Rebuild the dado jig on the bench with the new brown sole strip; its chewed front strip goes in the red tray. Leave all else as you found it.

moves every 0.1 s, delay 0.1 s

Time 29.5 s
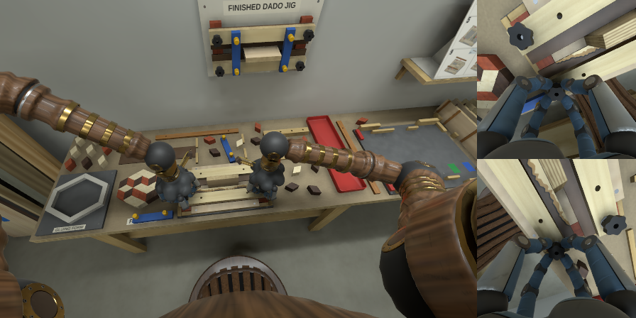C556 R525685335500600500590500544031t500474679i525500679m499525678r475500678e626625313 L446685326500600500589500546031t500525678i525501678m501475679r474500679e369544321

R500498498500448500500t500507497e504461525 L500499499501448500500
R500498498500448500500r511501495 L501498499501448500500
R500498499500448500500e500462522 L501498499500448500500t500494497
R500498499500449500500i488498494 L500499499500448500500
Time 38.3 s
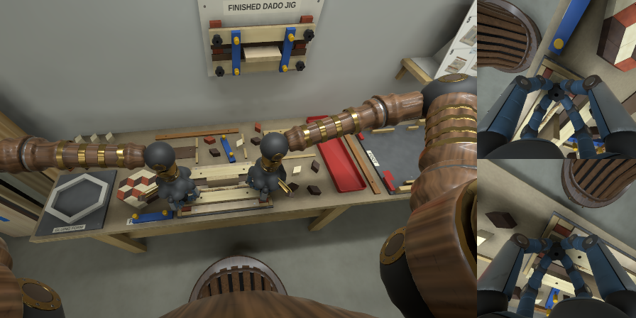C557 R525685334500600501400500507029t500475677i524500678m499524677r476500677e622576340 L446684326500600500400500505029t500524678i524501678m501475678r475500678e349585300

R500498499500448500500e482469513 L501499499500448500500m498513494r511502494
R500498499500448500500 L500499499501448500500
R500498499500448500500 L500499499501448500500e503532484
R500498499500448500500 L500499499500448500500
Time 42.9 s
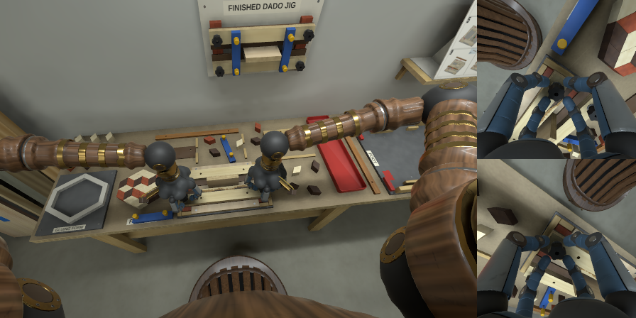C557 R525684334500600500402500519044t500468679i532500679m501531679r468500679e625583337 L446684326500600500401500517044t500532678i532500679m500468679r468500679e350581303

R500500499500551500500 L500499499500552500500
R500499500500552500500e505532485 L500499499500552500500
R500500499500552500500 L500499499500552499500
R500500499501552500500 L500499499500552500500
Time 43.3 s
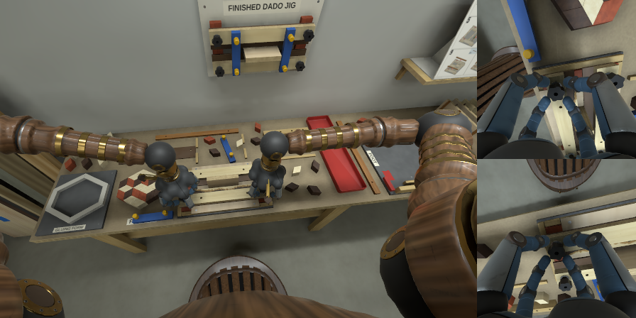C556 R525684334500600500445500583044t500468679i532500679m501531679r468500679e628597329 L446684326499600500443499582044t500532678i532500679m500468679r468500679e354567310

R500500498501549500500e500524487 L500499499500549500500e515471515
R500499498500545500500e499517491 L500499499499545500500
R500499499500543500500 L499499499500543500500
R500500499500546500500 L500499499500545500500
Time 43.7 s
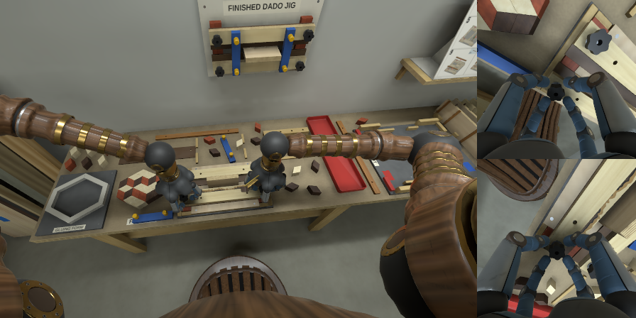C556 R525684334500600500516500599044t500468679i532500679m501531679r468500679e629609323 L446684326500600500514500599044t500532678i532500679m500468679r468500679e361555316

R500499499500549500500e494534480 L500499498500549500500
R500500499500551500500 L500499499500551500500
R500500499501551499500e490535478 L500499499500551500500
R500500499501536499500 L500500499500536500500
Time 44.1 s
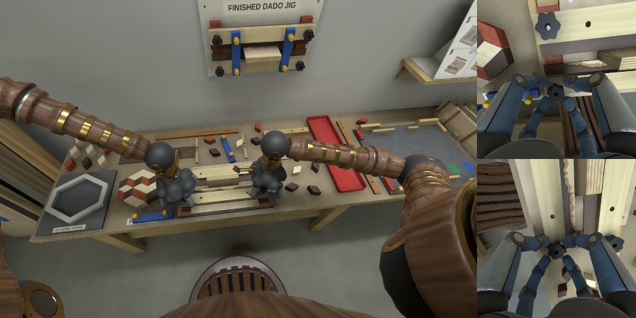C556 R525684334499600499578501562044t500468679i532500679m501531679r468500679e627625313 L446684326500600500577500564044t500532678i532500679m500468679r468500679e368545320

R500499499501515500500 L499500499500515500500
hold
hold
L500499499
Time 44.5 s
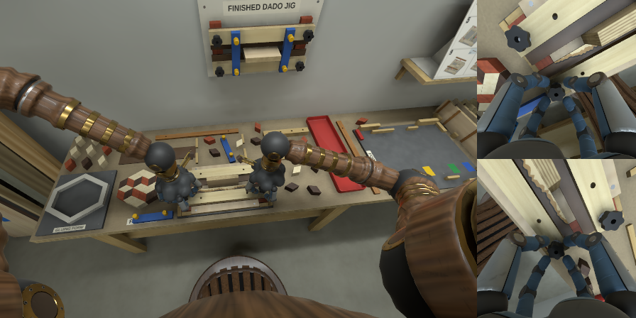C556 R525684334499600500594500533044t500468679i532500679m501531679r468500679e625632308 L445684326500600500594500535044t500532678i532500679m500468679r468500679e372541322

hold
R500500499
hold
R499500499
L500500499
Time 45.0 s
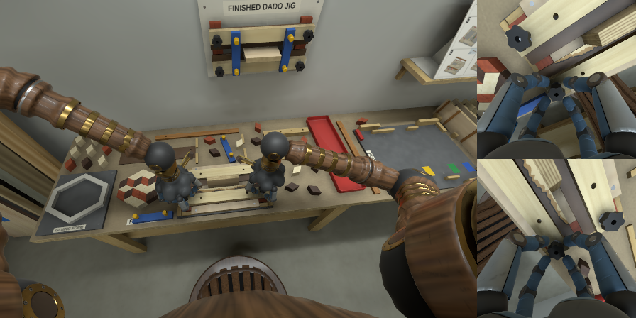C556 R525684334500600501594500534044t500468679i532500679m501531679r468500679e625631308 L446684326500600500593500536044t500532678i532500679m500468679r468500679e372541322

R500500499
hold
Rt500505500i495500500m499496500r504500500 Lt500497500i496500500m500503500r504500500
Rt500510500i490500500m499491500r509500500 Lt500491500i490500500m500509500r510500500
R500499499500499500500t500512500i488500500m500488500r512500500 Lt500489501i488500500m500511501r512500500
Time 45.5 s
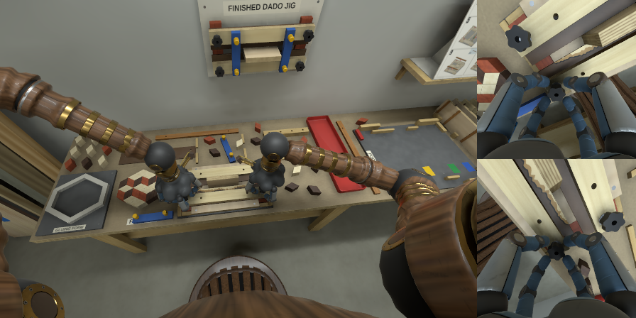C556 R525684334500600500594500534042t500469679i531500679m500531679r469500679e625631308 L446684326500600500593500536043t500531678i532500679m500469679r468500679e372541322

Rt500503498i495500498m500496498r504500498 L500499499500499500500t500499500i497500499m500502500r503500499
R500500499500493500500t500505496i492499495m500493496r506500496 L500499499500492500500t500498498i494500496m500506496r507500496
R500500499500473500500t500508494i487499492m500489493r510500493e505479517 L500500499500473500500t500494495i489500493m500512493r512500493
R500499499500455499500t500507497i491499495m501492496r507500496 L500500499500455500500t500491495i486499492m500514492r515500492
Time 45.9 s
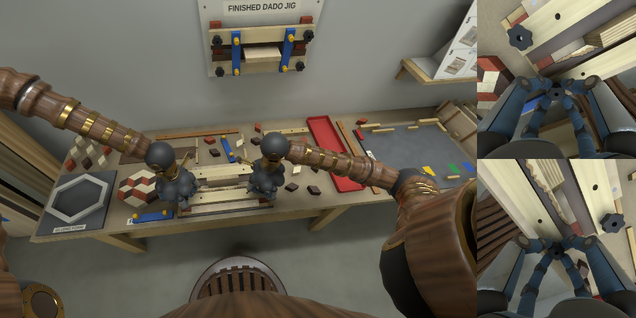C556 R525684335500600500592500538031t500474679i525501679m500525679r475500678e625631309 L446684326500600500591500541032t500526679i525501679m500474679r474500679e371541322

R500498499500448500500t500507497i490499495m501492496r508500496 L500499499500448500500i487499493m499513493e480524489
R500498498499448500500t500508496i489498494m502490495r510501495 L500499499500448500500
R500498498500448500500t500509495i487498493m502488494r511501494e503461524 L500498499501448500500t500493497m499512494
R500498499500448500500 L500499498501448500500
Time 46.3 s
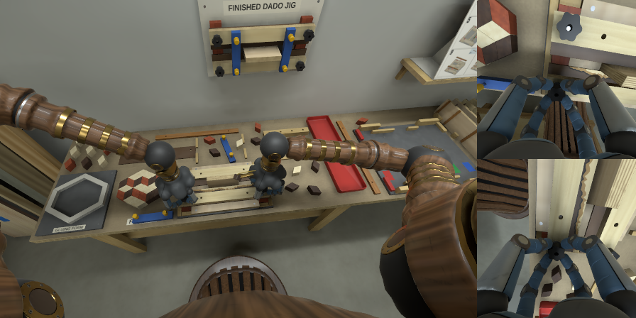C557 R525684334500600500543500590029t500475678i525501678m499525678r475500678e628615320 L446684326500600499541501591029t500524677i524501678m501475678r475500678e363552317

R500498499500448500500t500508496 L500499498500448500500e487527488
R500498499499448500500 L501499499500448500500
R500498499499448500500e495463519 L501499499500449500500
R500498499500448500500 L500499499500449500500
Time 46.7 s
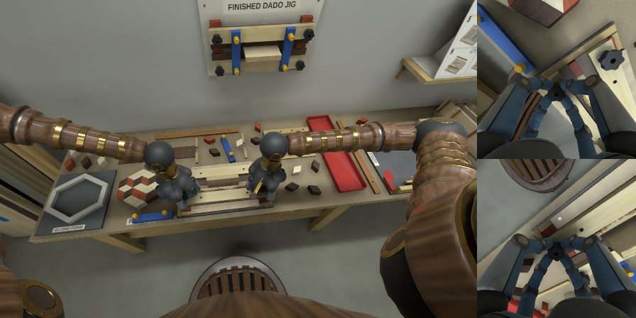C557 R525684334500600500465500594029t500476678i524501678m499524678r475500677e628599329 L446683326500600500463500593029t500524678i524501678m501475678r476500678e356563311

R500498499500448500500 L500499499500448500500
R500498498500449500500e490466516 L501499499500448500500
R501498499500449500500i488497494 L501499499500448501500
R500498499500448500500 L501499499501448501500
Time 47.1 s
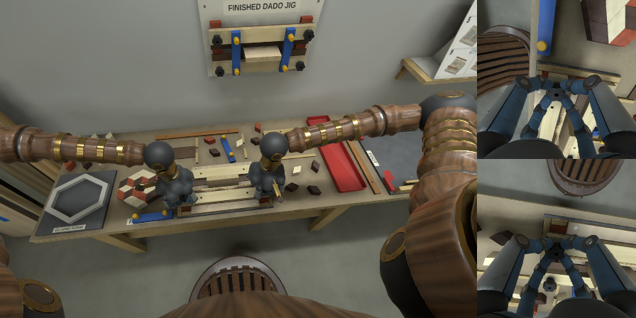C557 R525684334500600500409500542029t500476678i524501678m499524678r475500677e625584336 L446684326500600499408501540029t500524678i524501678m501476678r476500678e351577304

R500498499500448500500e487468513 L501499499501448500500e495530485
R500498499500448500500 L500499499500448500500i487497494m498512494r513502493
R500498499500448500500 L500499499500448500500
R500498499500448500500e483468511 L500499499500448500500
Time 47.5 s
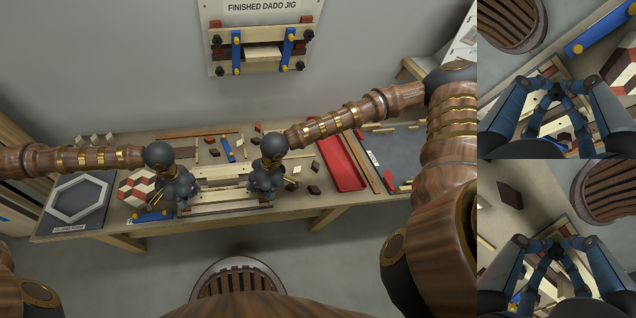C557 R525684334500600500407500464029t500475678i524501678m499524678r475500677e619570342 L446684326500600500408500462029t500524678i524501678m501475678r476500678e348591297

R501498499500448500500 L500499499501449500500
R500498499500448499500 L500499499501449500500
R500498499500448499500 L500499499500448500500e507533484
R500498499500448500500 L500499499500448501500
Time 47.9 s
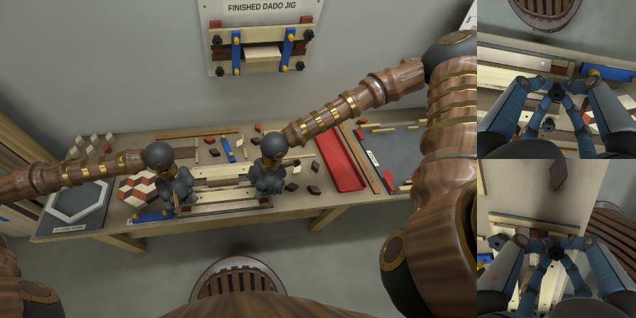C557 R525684334500600500460500408029t500475678i524500678m499524678r475500677e611557347 L446684326500600500462500408029t500524678i524500678m500475678r475500678e349607288

R501498499500449500500i488497494m503489494r511501495e480473506 L500499499500448501500
R501498499500449500500 L500499499501448500500
R500498499500448500500e476473505 L500499499501448500500
R500498499500448500500 L500499499500448501500
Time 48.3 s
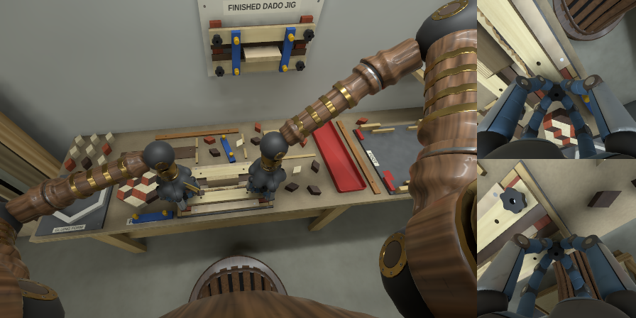C557 R525684334500600500537500407029t500475678i524500678m500524678r475500677e602545349 L446684326500600500539500408029t500524678i524500678m500476678r475501678e353622279

R501498499500448500500e472474504 L500499499500448501500t500493496i487499493r514500493e521535482
R501498499500448500500 L500499499500449501500
R500498499500451500500 L500499498501451501500
R500498499500468500500 L501499498501468501500e517522489
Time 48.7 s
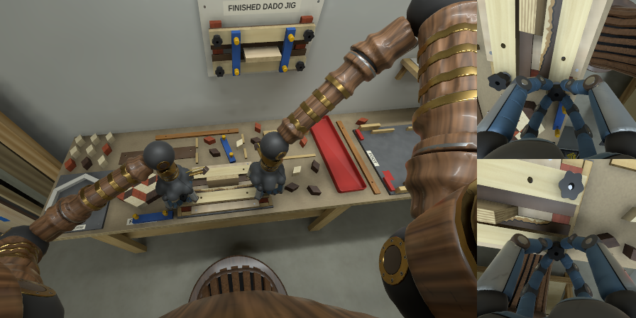C557 R525684334500600500592500462029t500475678i525500678m500524678r476500677e591535351 L446684326500600499593499463029t500524678i524501678m500476678r475500678e362639270

hold
Rt500507496i489497494m502491495r508500496 L501499499500499500500
R501499499500500500500t500506497i492497496m502493497r505500498 L501499499500500500500t500496498i492498496m499507497r509500496
hold
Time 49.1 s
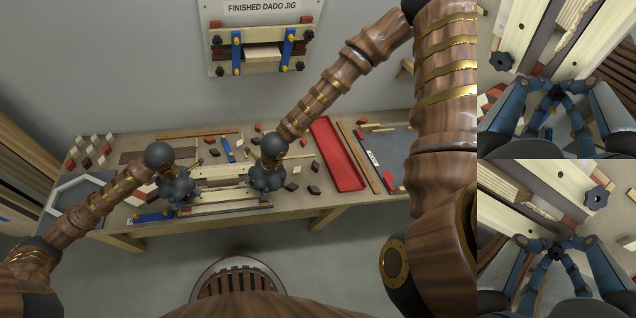C557 R525684334500600500599500489029t500475678i525500678m500524678r476500677e587531352 L446684326500600500600500491029t500524677i524501678m500476678r475500678e366645267

L500499499
Rt500504498i495498497m501496498r504500498 Lt500497499i495499498m499504498r506500497
Rt500501500i499500500m500499500r501500500e503503500 Lt500499500i499500500m500501500r501500500e495493506
R500498499500501500500t500499500i501500500m500501500r499500500e507506500 L500499499500501500500t500501500i501500500m500499500r499500500e491489509
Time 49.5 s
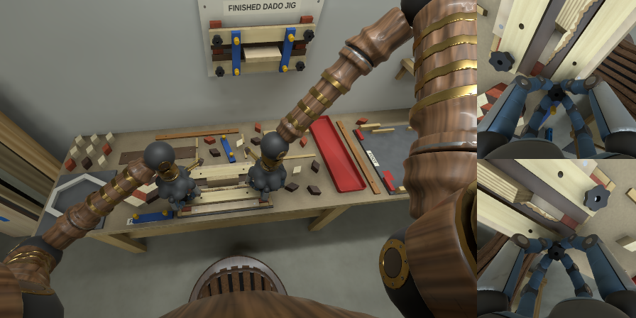C556 R525684335500600500599500489030t500475678i525500678m500525678r475500678e587531352 L446684326500600500600500491030t500525678i524501678m500475678r475500678e366645267

Rt500499500i501500500m500501500r498500500e510508500 Lt500501500i501500500m500499500r499500500e491488509
R500499499500509500500t500498499i502500499m500502499r498500499 L500499499500509500500t500502499i502500499m500498499r498500499e489484510
R500499498500529500500t500497499i502500499m500502499r497500499 L500499499500529500500t500502499i503500499m500497499r498500499
R501500498500546500500t500496500i504500500m500504500r497500500 L501499499500546500500t500504500i504500500m500496500r496500500e479465522
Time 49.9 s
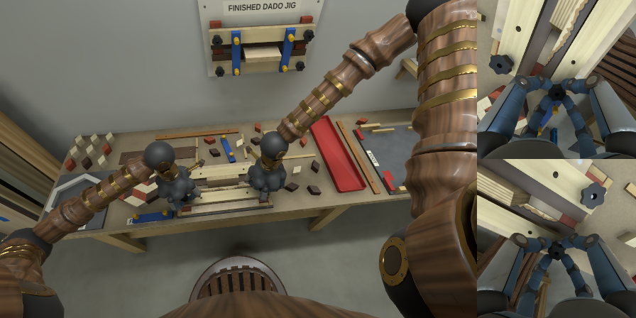C556 R525684335500600500597500477034t500473678i527500678m500527678r473500678e591534351 L446684326500600500598500479034t500527678i526501678m500474678r473501678e362639270

R501500499500552500500i503500500m500503500 L501499499500552500500t500503500r497500500
R501500499500552500500i503500501r498500501 L501499499500552499500i503500501r497500501
R501500499501552500500t500498501m500502501r498500501 L500499499499552499500t500501501i503499501m500498501e485461521
R500499499501552500500r498500501 L500499499499552500500t500501501m500498501
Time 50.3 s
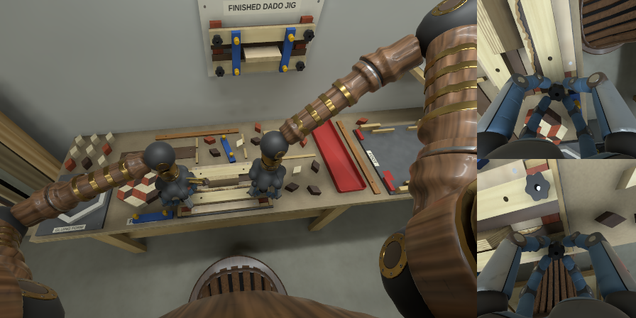C557 R525684334500600500553500415041t500469678i531500678m500530678r470500678e602545349 L446684326500600500555500416041t500530678i530501678m500470678r469501679e354624279

R500499499500552500500t500499500i501500500m500502501r498500501 L500499500500552500500t500502501r499499500
R500500499500551500500 L500499499500551499500
R500500498500547500500 L500499499500547499500i501500500m500499500e496475513
R500500498501543500500 L500499498500543500500r499500500
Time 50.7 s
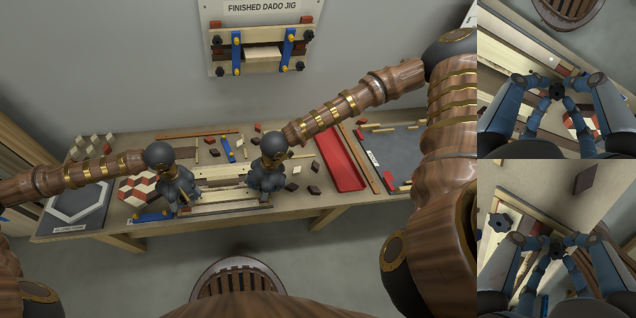C557 R525684334500600500478500403044t500468679i532500679m500532679r469500679e612557346 L446684326500600500480500402044t500532679i531500679m500469679r468500679e349608288

R500500499501544500500e512523493 L500499499500544500500
R500500499500548500500 L500499499500548500500
R500499499500550500500 L500500499499550500500
R501499499500551500500 L501499499499551500500
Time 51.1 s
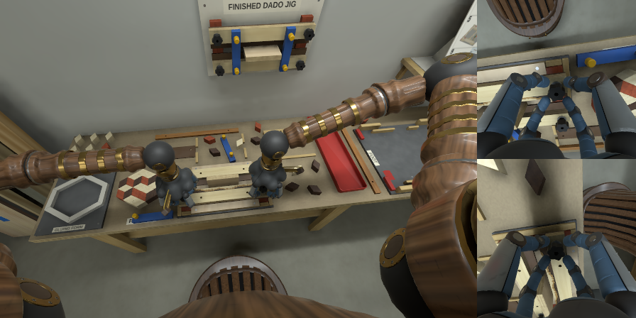C557 R525683334500600500420500440044t500468679i532500679m500532679r468500679e619568342 L446683326500600500421500439045t500532679i532500679m500468679r468500679e348595295

R501500499500552500500e512530488 L501499499500552500500e504465518
R500500499500552500500 L500499499500552500500
R500500498500552500500 L500499499500552500500
R500500499501552500500e508532486 L500499499500551500500
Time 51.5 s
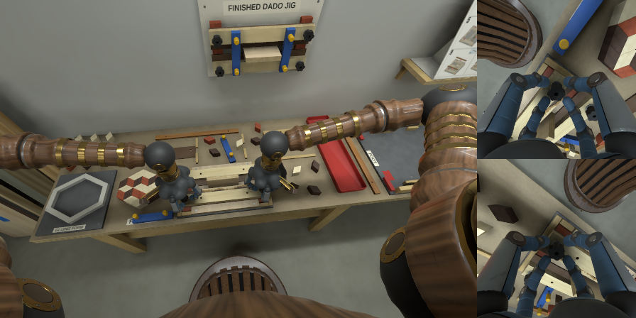C556 R525684334500600500401500515044t500468679i532500679m500532679r468500679e624582337 L446684326499600500401499513045t500532679i532500679m500468679r468500679e350581302

R500500499501551500500 L500499499500551500500
R500500499500551500500 L500499499500552500500
R500500499500551500500e503533484 L500499499500552500500e512469515
R500499499501548500500 L500499499499548500500
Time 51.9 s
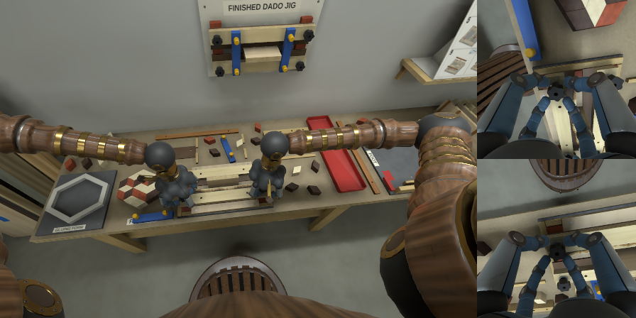C556 R525684334500600500441500581044t500468679i532500679m500532679r468500679e628597329 L446684326500600500440499580045t500532679i532500679m500468679r468500679e354568309

R500500499500544500500e500523489 L500499499499544500500
R500500499500544500500e499519491 L500500499500543500500
R500499499500547500500 L500499499500547499500
R500499498500550500500e497533481 L500499499500550500500e517473512
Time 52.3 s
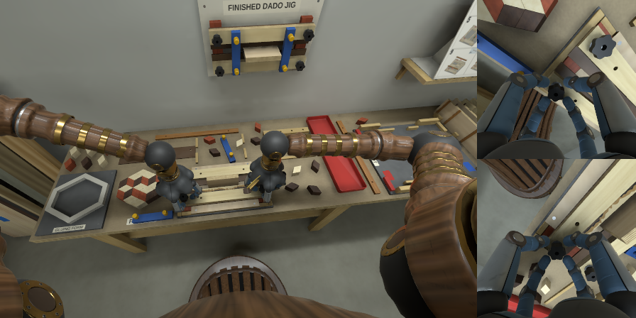C557 R525684334500600500507500600044t500468679i532500679m500532679r468500679e629608323 L446684326500600500505500600045t500532679i532500679m500468679r468500679e360557315

R500500498500551500500 L500499499500551500500
R500500499501552499500 L501499499500552500500
R499499499501552499500e489536478 L500499499500552500500
R499500499501548500500 L499499499500548500500
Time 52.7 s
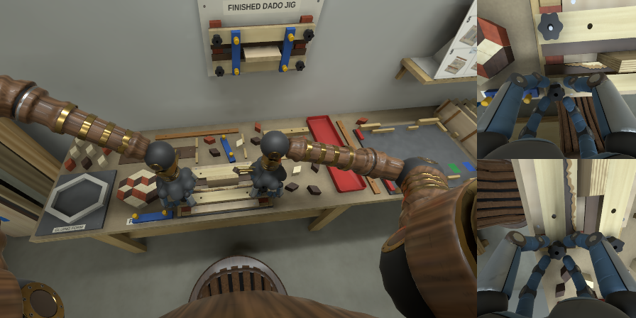C556 R525684334500600500576500565044t500468679i532500679m500532679r468500679e627624314 L446684326500600500575500567045t500532679i532500679m500468679r468500679e367545320

R500500499500529500500 L500499499500529500500
R500500498500510500500 L500500499500510500500
hold
hold
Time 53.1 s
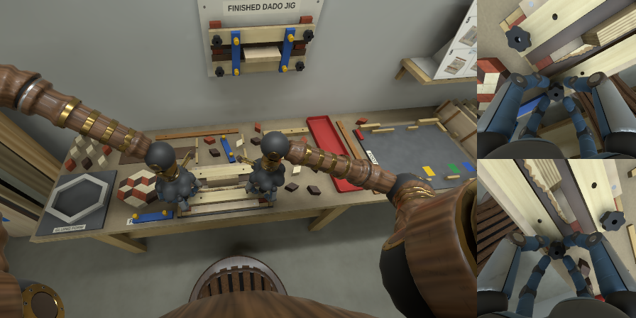C556 R525684334499600500594501533044t500468679i532500679m500532679r468500679e623634307 L446684326500600500594500535045t500532679i532500679m500468679r468500679e373539323

Rt500502500i498500500m500497500r503500500 Lt500497500i498500500m500503500r503500500
R500499499500499499500t500508500i492500500m500492500r509500500 L500499499500499500500t500492500i492500500m500508500r508500500e494506497
Rt500511500i488500500m500488500r512500500e500496505 Lt500488500i489500500m500512500r512500500e490511494
R500499499500495500500t500511500i488500500m500489500r508500500 L500500498500495500500t500489500i488500500m500511500r512500500e489513495
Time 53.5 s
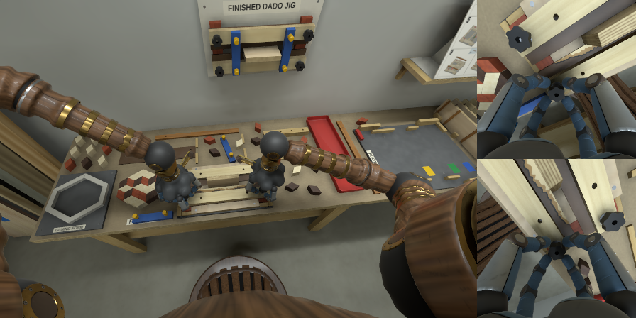C556 R525684334500600500594500534035t500473679i528500679m500528679r473500679e623634307 L445684326500600500593500536036t500527679i528500679m500472679r472500679e372540322

R500499499500478500500t500501498i496500497m500497497r503500497 L500500499500478500500t500499499i497500498m500504498r504500498e486517493
R500500499500459500500t500504496i492500494m500493494r507500494 L500500499500459500500t500496496i494500495m499509494r509501494
R500501499500450500500t500507494i488499491m501488491r512500492e509463524 L500501499500450500500t500492493i488499491m498514490r514501490
R500499499500448500500t500508495i487499492m501487493r513501493 L500500499500448500500i488499493m498514492r513501492
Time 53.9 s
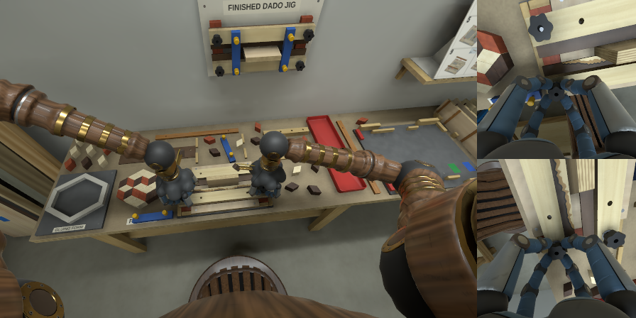C557 R525684334500600500572500570030t500475678i525501678m499525678r476500678e626627313 L446684326500600500570500571030t500524678i525501678m501475679r475499679e365548319

R500498499500448500500i488498494m502488494e506461524 L500499499501448500500
R500498499500448500500 L501498499501448500500
R500498498499448500500e502464521 L501498499500448500500
R500498498499449500500 L500499499500448500500r512501494
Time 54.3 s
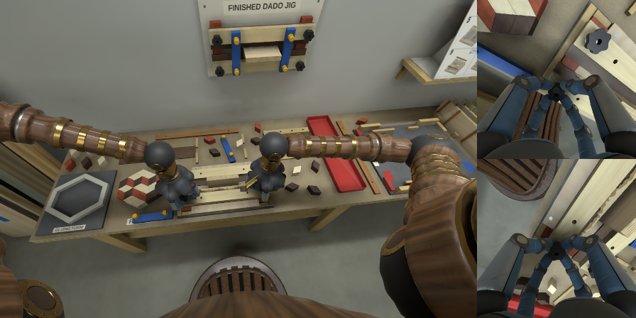C557 R525684334501600501500499600029t500476677i525501678m499524678r476500678e628610323 L446684326500600500498500600029t500524677i524501677m501475678r476500678e357560313

R500498499499449500500e498464519 L501499499501449500500e489527489
R500498499500448501500 L501499499501449500500
R500498498500448501500e494464517 L501499499500448500500
R500498498500448500500 L501499499500448500500
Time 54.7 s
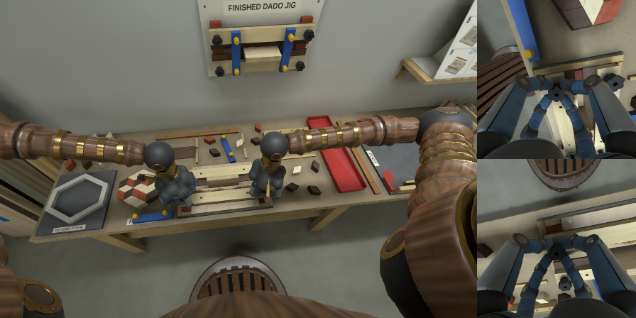C557 R525684334500600501429499571029t500475677i525500678m499524678r476500678e628595331 L446684326500600500428500569029t500524678i524501677m501476678r476500678e352573306

R500498499500448500500 L500499499500448500500i489498495m497512494
R500499499499448500500e489467515 L500499499500448500500e496530485
R500499499500448499500 L501499499500448501500
R501499499500449500500 L500500499500448501500
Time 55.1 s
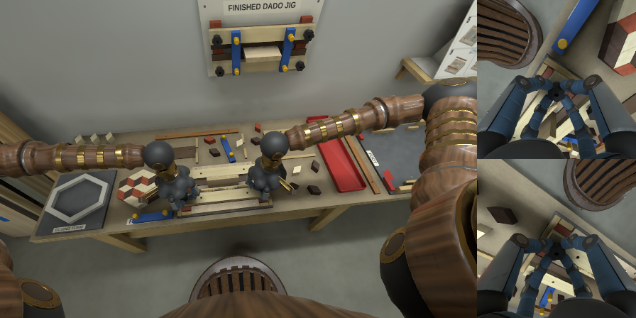C556 R525684334500600500400500499029t500475677i525500678m500524678r476500678e624579338 L446683326500600500400500497029t500524677i524500677m500476678r475500678e349587299

R501499499500449500500e486471511 L500500499501449500500
R501499499500448500500i488497494m502489495 L500499499501449500500
R500499499500449500500e482470511 L500499499500449500500e505532485
R500500499500453500500 L501500499500453500500e504521491
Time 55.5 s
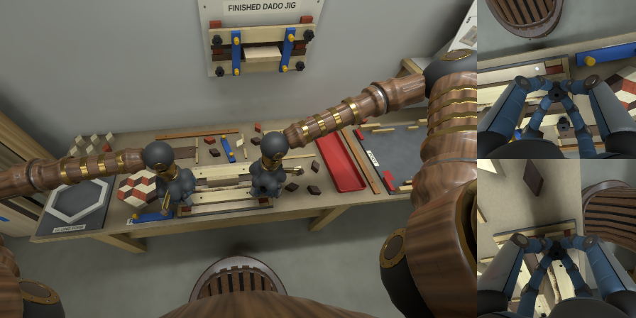C556 R525684334500600500430500428029t500475677i525499678m500524678r476500678e618566343 L446683326500600500432500427029t500524677i524500677m500476678r475500678e348602291

R500499499500457500500 L501500499500457501500
R501499499500456500500 L500500499500456501500e506525488
R501499499500452500500i488499494r511501495 L500499499500452500500
R500499499500449500500 L500499499501449500500
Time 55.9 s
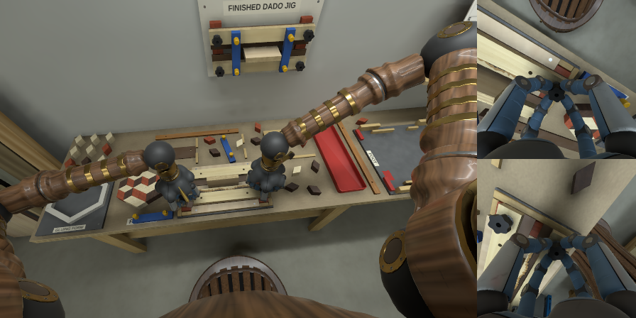C557 R525684334500600500493500400029t500475677i525499678m501524678r477500678e610555347 L446684326500600500495500400029t500524677i524500677m500476678r475501678e350613285

R500498499500448500500 L500499499501448500500e514536482
R500497499500448500500 L500498499500448500500i490500495m499513493
R500497499500448500500e473472505 L501497499500449501500
R501497499500449500500 L501497499500449501500
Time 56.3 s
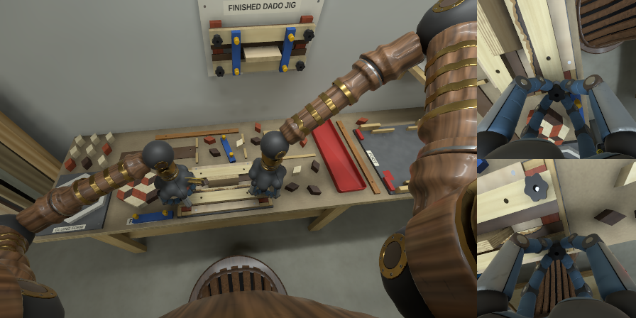C556 R525683334500600500566500425029t500475677i525499678m501524678r477500678e602543350 L446683326501600500568499426029t500524677i524500677m500476678r475501678e356629276

R501497500500449500500 L501498499500448500500e525536482
R501498499500453500500i487500494r511499495 L500499498500453501500t500492497r513499494
R500498499500472500500 L500499499501473501500
L501499499501491501500
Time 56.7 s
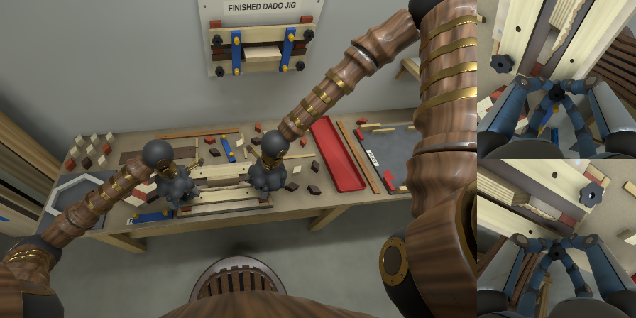C556 R525682334500600500599500487029t500475677i525499678m501524678r477500678e591532351 L446682326501600500599499489029t500524678i524500677m500476678r475501678e366644268

hold
Lt500495498i495499498m499508497r509499496
R500498500 L500498499500501500500t500495497
R499489501501502500500e507497497 L500494499m499508496e495493507
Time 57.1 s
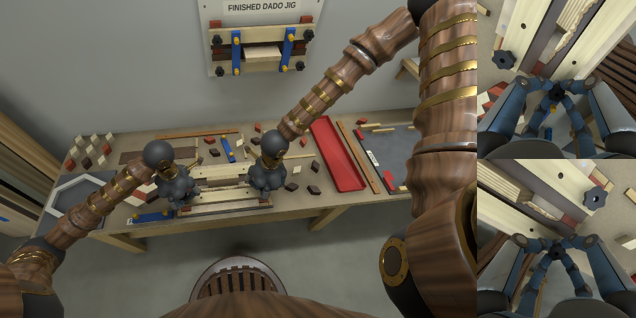C556 R525682334500600500599500489029t500475677i525499678m501524678r476500678e589531351 L446682326500600500600500492029t500524678i524500678m500475678r475500678e367646267

R497482504501505500500e517499494 L501489501500501500500e492486514
R492486511500510500500e523514496 L504487507500503500500e490479525
R488495518500516500500e525530500 L507488516500506500500e490472534
R487499522500519500500e518532502 L510493525500508500500e489464542
